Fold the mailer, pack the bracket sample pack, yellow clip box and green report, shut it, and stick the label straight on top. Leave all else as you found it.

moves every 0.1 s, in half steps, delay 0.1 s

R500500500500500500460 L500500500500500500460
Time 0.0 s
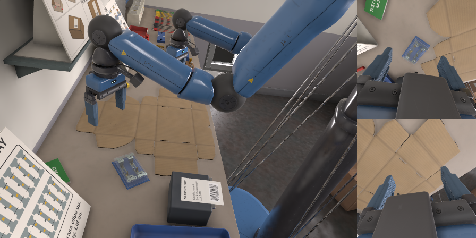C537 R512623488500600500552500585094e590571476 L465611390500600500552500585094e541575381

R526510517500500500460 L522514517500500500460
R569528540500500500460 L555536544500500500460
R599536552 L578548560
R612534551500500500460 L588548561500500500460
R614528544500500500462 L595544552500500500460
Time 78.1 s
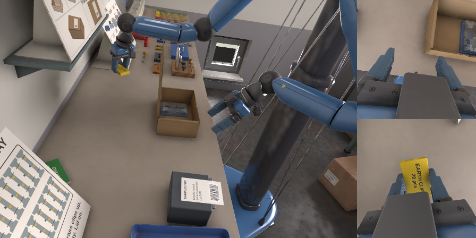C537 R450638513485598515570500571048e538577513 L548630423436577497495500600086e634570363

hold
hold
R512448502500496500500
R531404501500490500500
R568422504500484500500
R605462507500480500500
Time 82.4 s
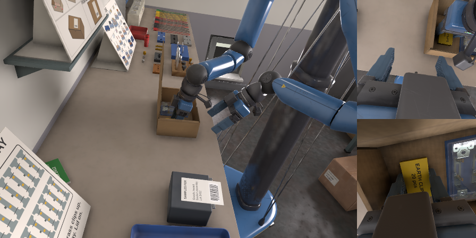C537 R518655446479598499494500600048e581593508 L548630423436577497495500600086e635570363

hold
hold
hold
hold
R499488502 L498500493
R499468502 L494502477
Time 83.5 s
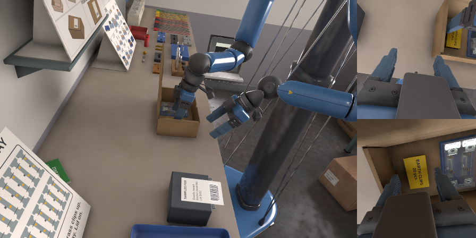C537 R518643446479598498494500600070e581593508 L546631415436577497495500600076e655568386

R512450510 L470506468
R526446518 L463506465
R522460517 L472504475
R508484507 L491502489
R502498501
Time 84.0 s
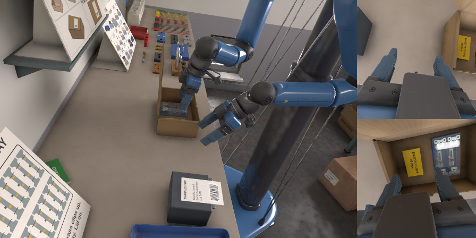C537 R522630449479598498494500600070e583593510 L538632407436577497495500600076e654573419

hold
hold
hold
L499498502
L499498504
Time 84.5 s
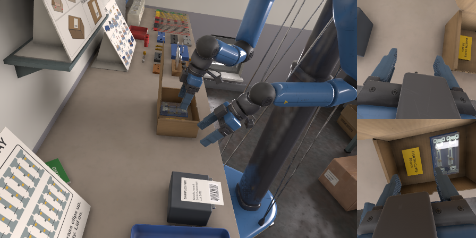C537 R522630449479598499494500600070e583593510 L538632406436577497495500600076e654573420

L499498502
hold
hold
hold
B500501499
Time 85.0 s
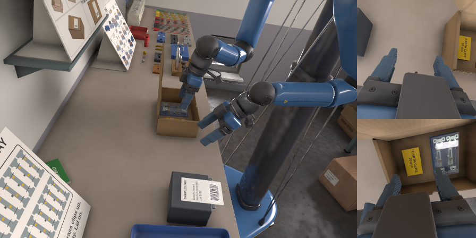C537 R522630449479598499494500600070e583593510 L538632407436577497495500600076e654573419

B499505493
B498512482
B498521471
B497528462
L500502494502500501500 B496534453
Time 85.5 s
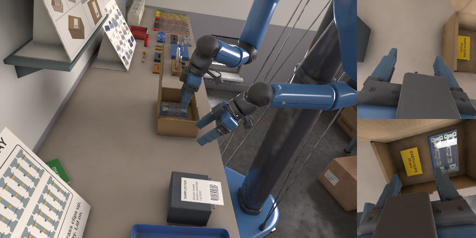C537 R522630449479598500501500600070e586593506 L535632406436577501502500600076e652573412

B496539445
B496544440
B496546436
B496547433
B496547434
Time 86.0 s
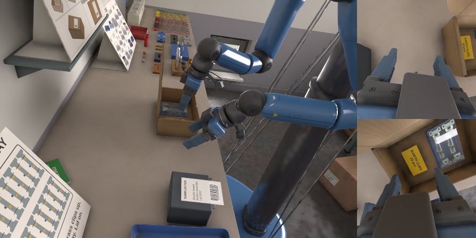C537 R523630446480598505523500597070e597593489 L526632401438577516524500597076e642573383

B496547436
B497544439
B497539444
B496534452
B497528461
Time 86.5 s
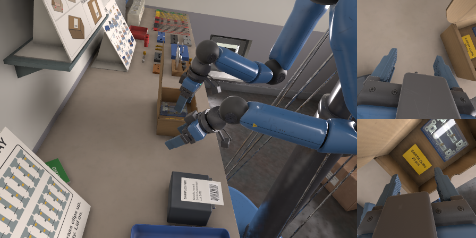C537 R522630443482598510545500589070e605593467 L515632399443577530546499589076e623573353

B498521471
B498513481
B499505491
hold
hold
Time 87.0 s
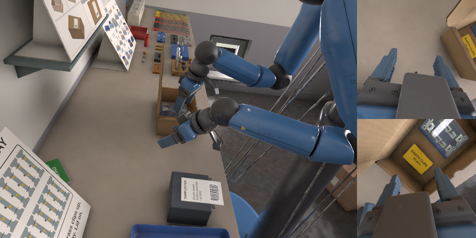C537 R522630443482598511552500585070e607593458 L511632399446577535553499585076e613573343

hold
hold
hold
hold
hold
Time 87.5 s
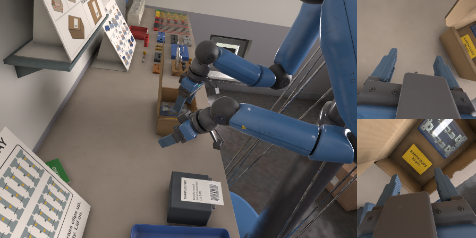C537 R522630443482598511552500585070e607593458 L511632399446577534553500585076e613573343

hold
R532500533499500496500 L471508487476508488500
R564498564497500489500 L439518468453514475500
R574500578496500486500 L424520462449520463500
R576500580496502486500 L419520456454524454500
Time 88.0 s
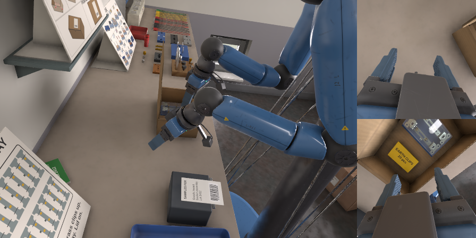C537 R531630452487599509552499585070e612594460 L503635395458589520560511579076e605581351

R579500581494500486500 L412520452464524449500
R581498582492500487500 L409522451472524447500
R583498582491500489500 L403520447483518459500
R584498581492500491500 L396520443
R561500559495500496500 L394522444
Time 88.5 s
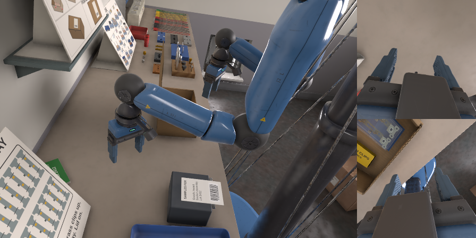C537 R553630475499600501552500585070e628594460 L477641381500600500578500563076e559594370

R528500525 L390522449
L383520457
L380516467
L377512477
L379508483
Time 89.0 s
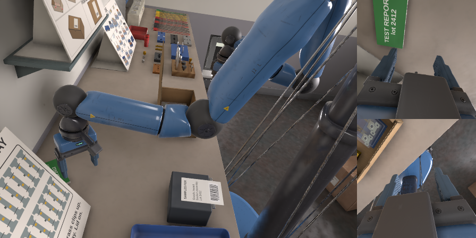C537 R559630480499600500552501585070e632593456 L446647369500600500578500563076e529588370

L409502490
L459498498
L492498500
hold
hold
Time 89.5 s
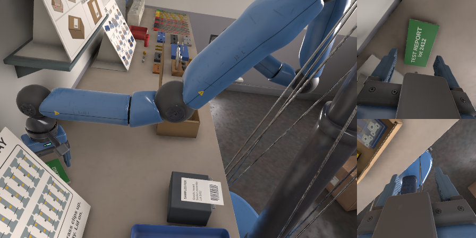C537 R559630481500600500552500585070e632593457 L431648367500600500577500563076e510578369

L498516512
L495532522500502500500
L495532515
L498528506
L500518500
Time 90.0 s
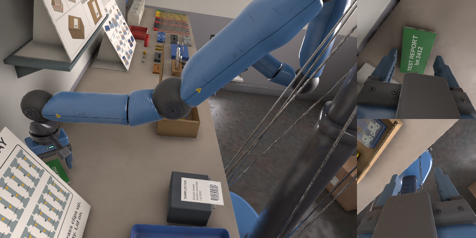C537 R559630481500600500552500585070e632593457 L430654370500600500578500563076e508577370

L500510500
hold
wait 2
L500500500500500500460
L501500498500500500460
L501498498500500500460
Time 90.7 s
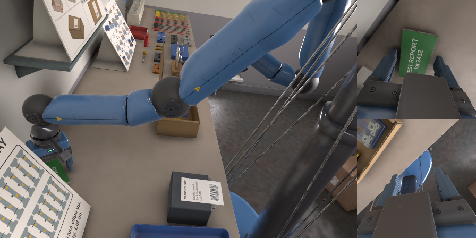C537 R559630481500600500552500585070e632593457 L430656370500600500578500563076e507577370

hold
hold
hold
hold
L500500500500500500460
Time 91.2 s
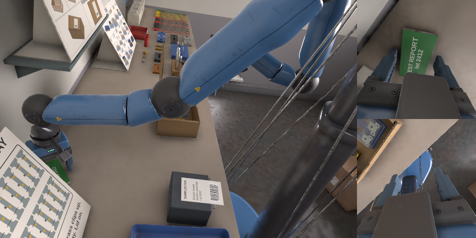C537 R559630481500600500552500585070e632593457 L430656370500600500578500563072e507577370

L502500501500500500460
L502500501500500500490
L500496500500500500490
L500486500500500500490
L508474496
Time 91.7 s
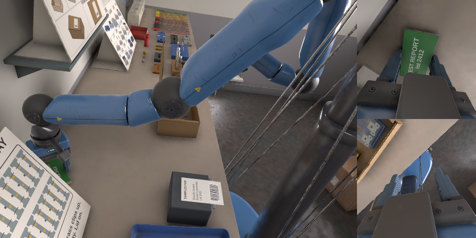C537 R559630481500600500552500585070e632593457 L430656370500600500578500563057e508577370

L521464488
L544464486
L571472495
L569482500
L535492501
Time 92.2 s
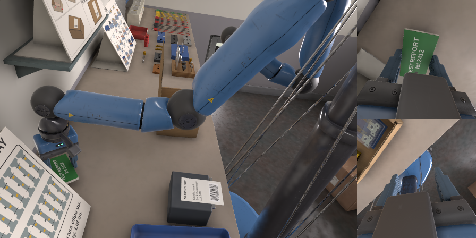C537 R559630481500600500552500585070e632593457 L439648368499600500578501563057e520584369

hold
hold
hold
hold
hold
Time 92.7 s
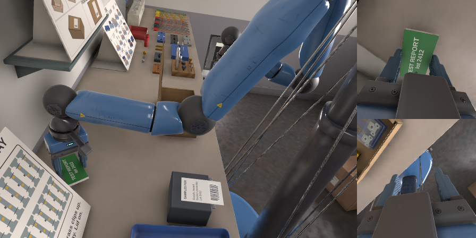C537 R559630481500600500552500585070e632593457 L444647368500600500578500563057e524586369

hold
hold
hold
hold
R508500507 L552488508
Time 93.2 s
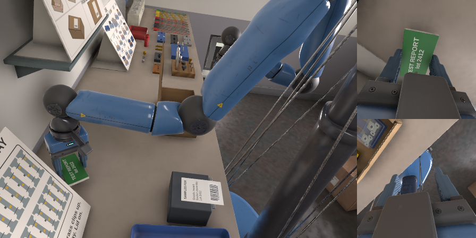C537 R559630481500600500552500585070e632593457 L444647368500600500578500563057e524586369

R516498515 L606476516
R521498519 L624470524
R522500517 L624470532501498498500
R518500516 L622472540501488498500
R514500515 L617474543501478498500
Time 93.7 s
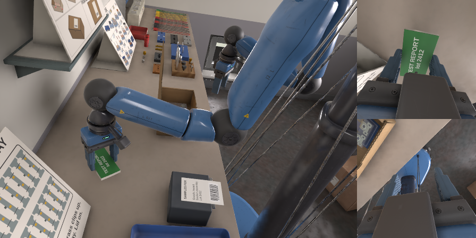C537 R563630484499600500552501585070e634593455 L469641374499600500578501563057e548593370

R508500509 L614474544501474498500
L615474546501470498500
L614476550503468499500
L612476558503468499500
L604482570501468498500
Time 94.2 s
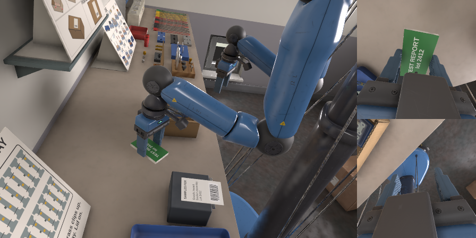C537 R565630486500600500552500585070e635592453 L500634387499600500559501581057e576593365

L593488585501468498500
L571494602503468497500
R497500501 L548498614503468497500
L523502622503468499500
L504502627503468499500
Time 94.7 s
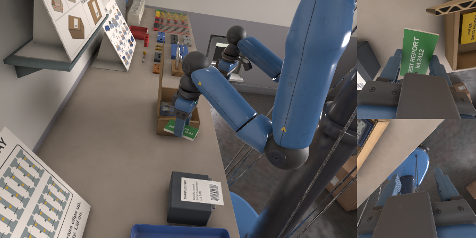C537 R565629486500600500552500585070e634592453 L522631412499600499532501595057e574592355

L493502630503468499500
L485502629503468499500
L481502628503468499500
L479502628502472501500
L479502628502484501500
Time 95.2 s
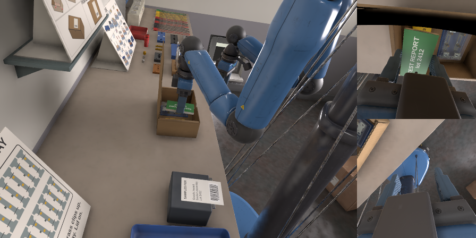C537 R565630486500600500552500585070e634592453 L520632447500600500502500600057e556594379

L482502618
L489500574
L496498526
hold
hold
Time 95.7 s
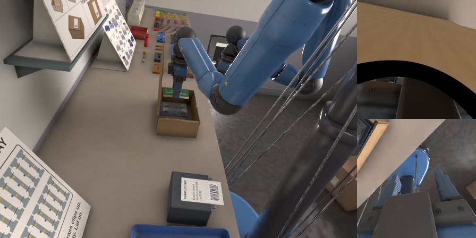C537 R565630487500600500552501585070e634592453 L516633470500600500495500600057e548589398

hold
hold
hold
R499500502 L499500502
hold
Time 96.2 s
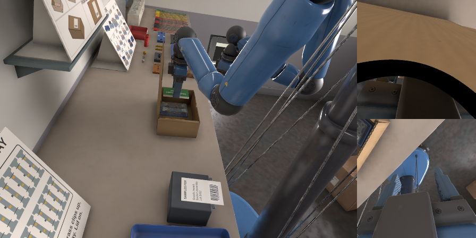C537 R565630486500600500552500585070e634592453 L516633470500600501495499600057e548589398

L500500500
hold
hold
L499524502500498500500
L499550502
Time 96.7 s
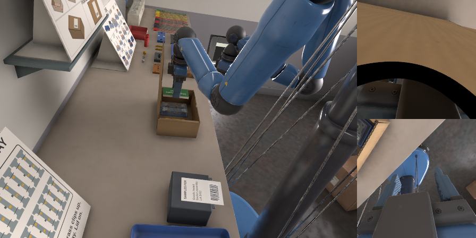C537 R565630486500600500552500585070e634592453 L516633470500600501495499600057e548589398

L500560500
L500556500500498500500
L500542500
L500524500
R500500500 L500512500
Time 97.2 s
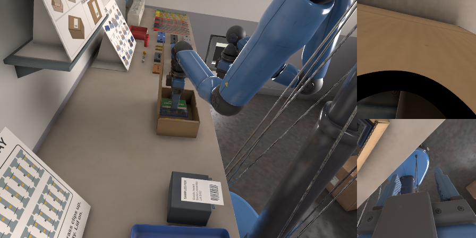C537 R565630487500600500552500585070e634592453 L516647470500600500493500600057e549589398

L500506500
L500502500
hold
hold
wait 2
L501498498
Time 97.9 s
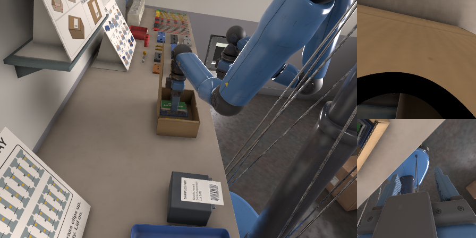C537 R565630487500600500552500585070e634592453 L516649470500600500493500600057e549589397

hold
hold
hold
R500500500500500500460 L500500500500500500515
hold
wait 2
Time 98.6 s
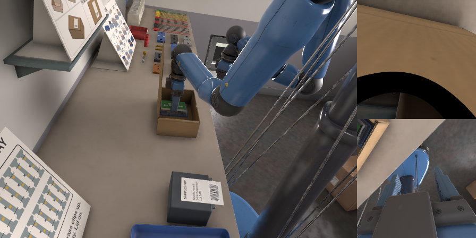C537 R565630487500600500552500585070e634592453 L516649470500600500493500600057e549589397

hold
hold
hold
hold
R484500510496488501500 L500482500
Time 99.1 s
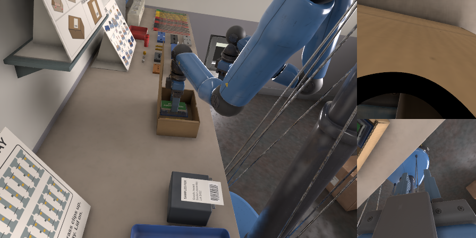C537 R565630487500600500552500585030e634592453 L516649470500600500493500600072e549589397

R455500530488468505500 L500454500
R436502543483452507500 L500434500
R433502546479442512500 L500430500
R434502542480436519500 L500446500
R437500541480436523500 L500476500
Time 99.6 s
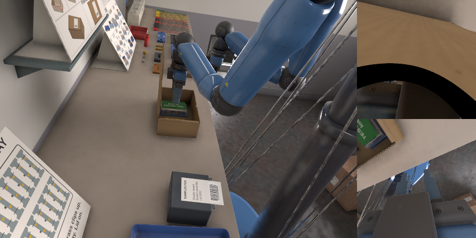C537 R552630495496599486520514597030e619594461 L516636470500600501493499600072e549589398

R439496542482438526500 L500494500
R439494542484440531500
R437490541487442536500
R437486541488442538500
R439480540489444541500
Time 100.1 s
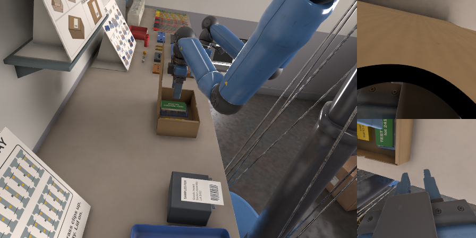C537 R534629506485592464457527586030e602592476 L516633470500600500493500600072e548589398

R442472539492448546500
R441464540495456542500
R436458543498466535500
R448466534499480523500
R474484515501492511500
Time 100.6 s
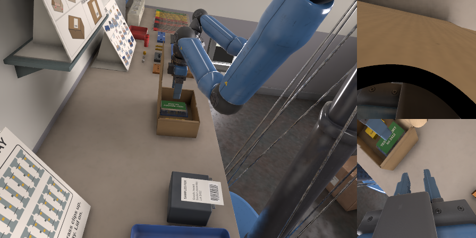C537 R517621518472580447417507555030e589584492 L516633470500600500493500600072e548589398

hold
hold
hold
hold
L500500500
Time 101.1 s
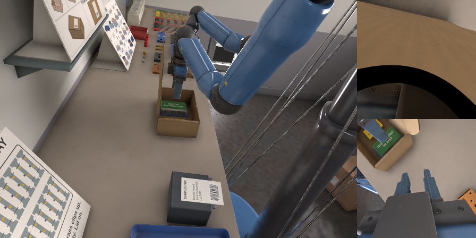C537 R514619519470579446414503552030e586582494 L516633470500600500493500600072e548589398

hold
hold
hold
hold
B499496505
B498489514
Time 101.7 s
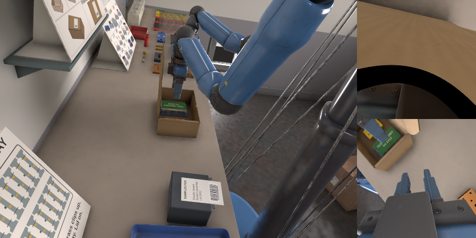C537 R514619519470579446414503552030e586582494 L516633470500600500493500600072e548589398

R502500501 B496481524
B495474532
B494468540
B494462547
B493457553
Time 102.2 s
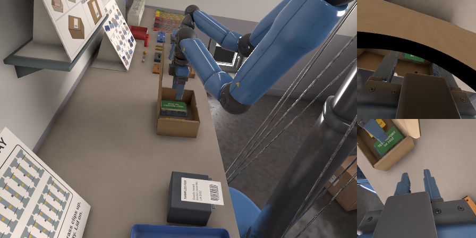C537 R510619518476579444410503543030e585582500 L517633469500600500483500599072e557589401

B493454558
B493452561
B493450562
B493450562
B493452560
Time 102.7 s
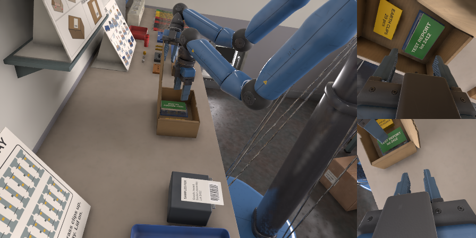C537 R503619515489579440402503521030e580582514 L521633468500600500462500592072e575589411

B493455556
B493458553
B494464546
B495470538
B496476531
